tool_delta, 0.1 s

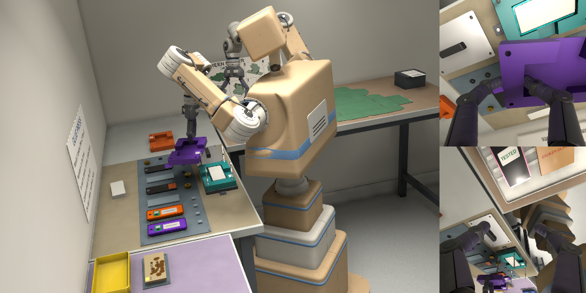R -9 626 2007, -6 97 -23, 96 0 -28, 68, tips 0 -43 146, 0 42 147. L -192 666 1683, -13 99 -2, -14 -4 -99, 25, tips 0 21 146, 0 -20 145. Base. Camera 810, -5 39 92, 99 12 0

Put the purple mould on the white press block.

R500500500500500500501t500500500i500500500 L520474489500500503485t500473487i500538480 B500500500
